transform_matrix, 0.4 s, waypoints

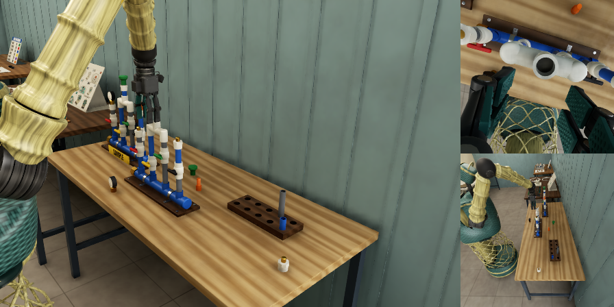R 639 -14 322, 0 0 -100, -18 -98 0, 61. Base. Camera -257 -1084 720, 74 57 -36, 62 -78 3
matrix: 0.984 -0.177 0.004 0.639 -0.177 -0.984 0.000 -0.014 0.004 -0.001 -1.000 0.322; gripper: 0.061
base: 0.000 0.000 0.000

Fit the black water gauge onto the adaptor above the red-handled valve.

matrix: 0.978 -0.210 0.008 0.565 -0.210 -0.978 -0.002 0.043 0.008 0.001 -1.000 0.218
